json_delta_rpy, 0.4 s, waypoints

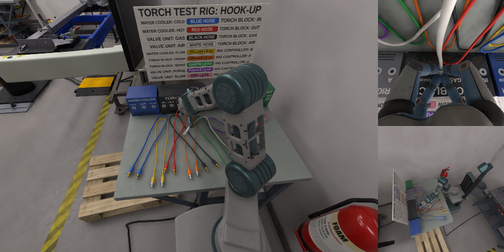R 689 99 89, 73 3 -69, 46 72 52, 10, tips 0 -20 155, 19 0 156, 0 9 152, -10 0 153. Base. Head -6 49. Camera 18 155 688, 66 -7 -75, -10 -100 0

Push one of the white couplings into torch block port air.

{"arm": {"position": {"x": 7.7, "y": -0.5, "z": -0.2}, "rotation": {"roll": 0.0, "pitch": -0.1, "yaw": 0.2}, "grip": 0.00, "thumb": {"thumb_x": 0.0, "thumb_y": 11.8, "thumb_z": -5.7}, "index": {"index_x": -18.9, "index_y": 0.0, "index_z": -9.8}, "middle": {"middle_x": 0.0, "middle_y": -8.9, "middle_z": -4.9}, "ring": {"ring_x": 9.9, "ring_y": 0.0, "ring_z": -5.8}}, "head": {"pan": -0.1, "tilt": 0.0}}
